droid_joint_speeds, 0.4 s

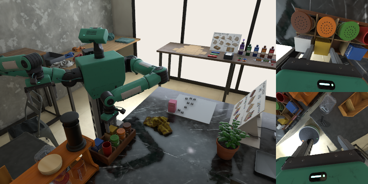R joints 6 114 22 117 -56 102 -146, 384 -429 355, 0 0 -100, 0 -100 0, 110. L joints 98 3 -98 95 -83 82 -60, 488 -115 100, 0 0 -100, 49 -87 0, 59. Torso joints 668. Base. Camera 1383 -400 863, -77 41 -49, 49 87 -3

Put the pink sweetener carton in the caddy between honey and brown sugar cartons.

[-0.01, 0.00, 0.00, 0.00, 0.00, 0.00, 0.00, 0.00, 0.11, 0.44, 0.08, 0.41, 0.07, 0.09, 0.02, 0.40, 0.000, 0.000, 0.000, 0.000]
